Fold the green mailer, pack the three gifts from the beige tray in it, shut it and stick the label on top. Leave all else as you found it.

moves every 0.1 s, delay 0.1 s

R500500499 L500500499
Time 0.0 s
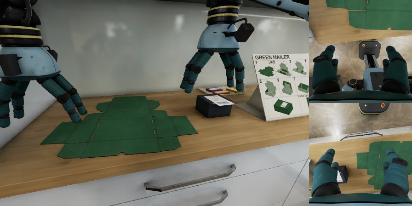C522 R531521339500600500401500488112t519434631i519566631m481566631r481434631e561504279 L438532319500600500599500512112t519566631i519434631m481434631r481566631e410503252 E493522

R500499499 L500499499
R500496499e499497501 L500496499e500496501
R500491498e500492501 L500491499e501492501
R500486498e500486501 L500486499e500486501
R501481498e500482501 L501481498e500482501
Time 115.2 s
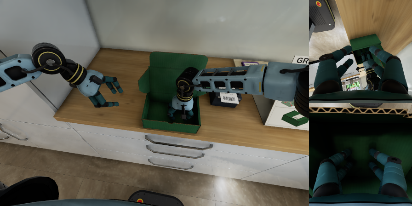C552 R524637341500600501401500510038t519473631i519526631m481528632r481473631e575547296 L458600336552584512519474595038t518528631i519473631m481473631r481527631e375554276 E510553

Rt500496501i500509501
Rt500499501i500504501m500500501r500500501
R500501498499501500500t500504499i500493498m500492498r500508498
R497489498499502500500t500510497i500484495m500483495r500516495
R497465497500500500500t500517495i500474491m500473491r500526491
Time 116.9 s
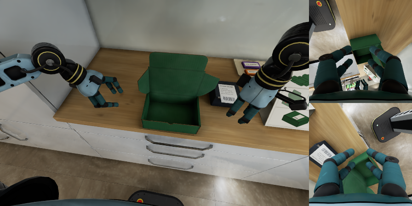C553 R563590311499600501438500421026t519479631i519521631m481521631r481479631e614531256 L458599335552584512519475595039t518528631i519473631m481473631r481527631e374553275 E510553

R562478455499456499500
R561479455499457499500t500501500i500499500r500501500
R559480456499458499500
R544485467499468498500
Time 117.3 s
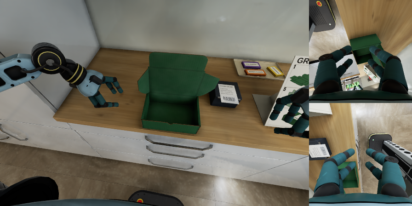C553 R584582297499600502486501401024t519480631i519520631m481520631r481480631e622542233 L458599335552584512519475595039t518528631i519473631m481473631r481527631e374554275 E510553

R524492481
R508497493498493498500
R501499498
hold
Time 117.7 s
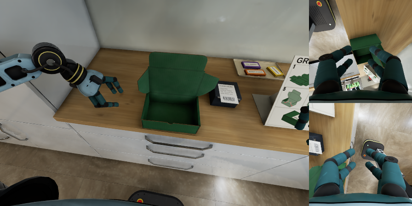C553 R593579290500600501507501400023t519480631i519520631m481520631r481480631e622549224 L458600335552585512519475595039t518528631i519473631m481473631r481527631e374554276 E510553

hold
hold
hold
R501500498
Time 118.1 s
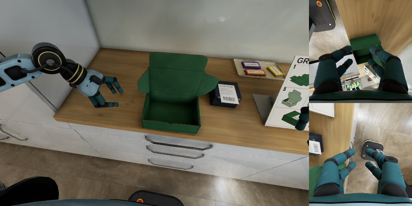C553 R593579290500600500508500400023t519480631i519520631m481520631r481480631e623549224 L458600335552585512519475595039t518528631i519473631m481473631r481527631e374554276 E510553

hold
hold
hold
B501499502
B504497512
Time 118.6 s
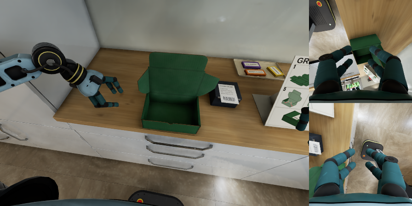C553 R594579290500600500508500400023t519480631i519520631m481520631r481480631e623549224 L458600335552585512519475595039t518528631i519473631m481473631r481527631e374554276 E510553

B509493527
B514489542
B519485554
B522483563
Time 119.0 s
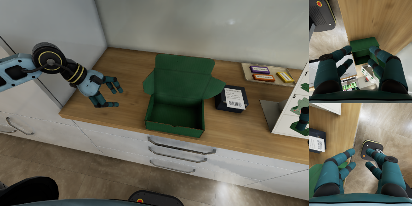C552 R594579290500600500508500400023t519480631i519520631m481520631r481480631e623549225 L458600336552584512519475595039t518528631i519473631m481473631r481527631e375554277 E510553

B524482569
B524482570
B523482567
B521484560
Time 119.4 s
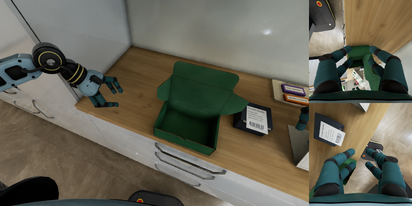C553 R593580290500600500508500400023t519480631i519520631m481520631r481480631e622549224 L458600335552585512519475595039t518528631i519473631m481473631r481527631e374554276 E510553

B518487550
B513490537
B507494522
hold
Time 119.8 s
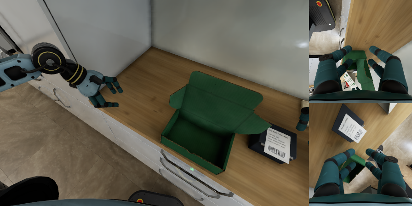C553 R593580290500600500508500400023t519480631i519520631m481520631r481480631e622549223 L458600335552585512519475595039t518528631i519473631m481473631r481527631e374553275 E510553

hold
hold
hold
hold
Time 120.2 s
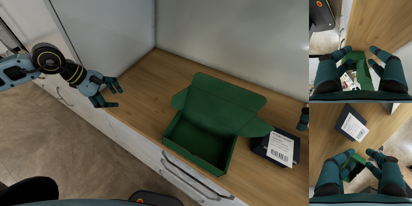C553 R594579290500600500508500400023t519480631i519520631m481520631r481480631e623549224 L458599335552584512519475595039t518528631i519473631m481473631r481527631e374554276 E510553

hold
hold
hold
E499500
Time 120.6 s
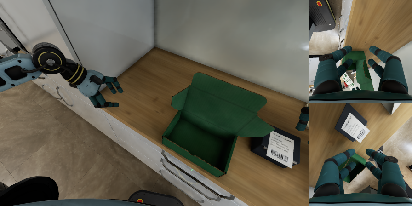C553 R594579290500600500508500400023t519480631i519520631m481520631r481480631e622549223 L458600335552585512519475595039t518528631i519473631m481473631r481527631e374554275 E510553

E487499
E461498
E428496
E396495
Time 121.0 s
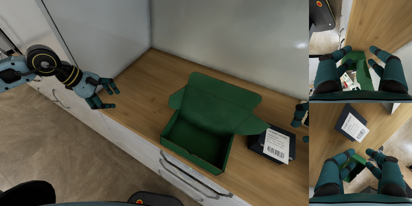C552 R590579295500600500513500401023t519480631i519520631m481520631r481480631e623549231 L453600333551585515514475596039t518528631i519473631m481473631r481527631e372554269 E507553

E374494
E366493
E373494
E394495
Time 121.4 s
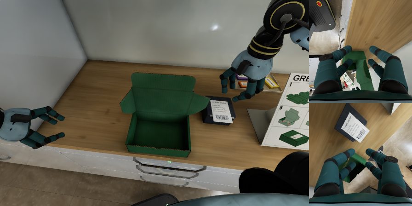C551 R551580333500600500558500419023t519480631i519520631m481520631r481480631e610550291 L411600301538585537467475591039t518528631i519473631m481473631r481527631e371554206 E479551

E427496
hold
hold
hold
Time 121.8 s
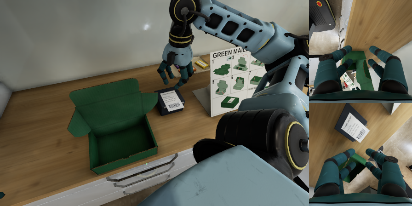C550 R511580346500600500584500446023t519480631i519520631m481520631r481480631e581550329 L393600265522585549436475572039t518528631i519473631m481473631r481527631e390554162 E457550

hold
hold
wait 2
R498511523504490499500t500501500m500499500r500501500
R495523546509481497500
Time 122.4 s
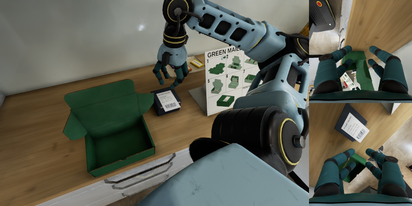C550 R509580346500600500585500448023t519480631i519520631m481520631r481480631e579550331 L392600263521585549434475571039t518528631i519473631m481473631r481527631e392554160 E456550

R493532564512474496500
R493535569513472496500i500498499m500498499r500502499
R495535570513473496500i500499500m500499500r500501500
R498535570513474496500
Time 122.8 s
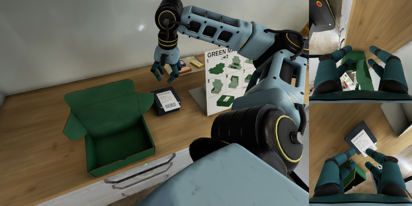C550 R506589365503599511596500471022t519481631i519519631m481519631r481481631e576548334 L392600263521585549434475571039t518528631i519473631m481473631r481527631e392554160 E456550

R503535569512477496500
R507535570511479497500
R511535570510482497500e482497510
R513535570510484497500
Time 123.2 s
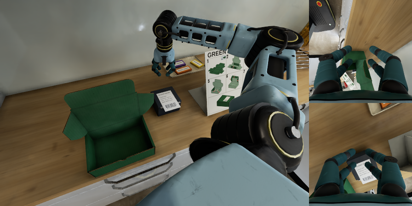C550 R506602390503597523600497499021t519481631i519518631m481518631r481482631e570548337 L393600263521585549434475571039t518528631i519473631m481473631r481527631e392554160 E456550

R516535569509487496500
R518535568508488496500
R520535568508489496500
R519532564508489497500
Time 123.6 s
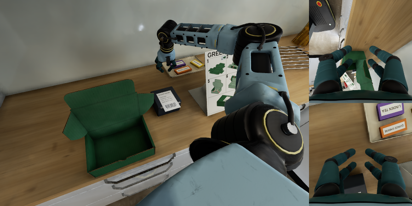C550 R511615414503595531598492516021t519481631i519519631m481518631r481482631e561547342 L393600263521585549434475571039t518528631i519473631m481473631r481527631e392554160 E456550

R514522545
R507510523
hold
R501499500502499500500
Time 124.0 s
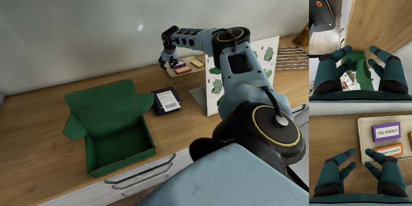C550 R516624431502593536596488525021t519481631i519519631m481518631r481482631e549552345 L393600263521585549434475571039t518528631i519473631m481473631r481527631e392554159 E456550

hold
hold
hold
hold
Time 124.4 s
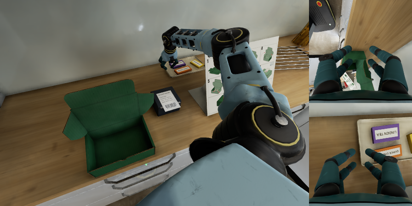C550 R516623432502593538596488525021t519481631i519519631m481518631r481482631e549552346 L393600263521585549434475571039t518528631i519473631m481473631r481527631e392554160 E456550

hold
R500498499
hold
hold
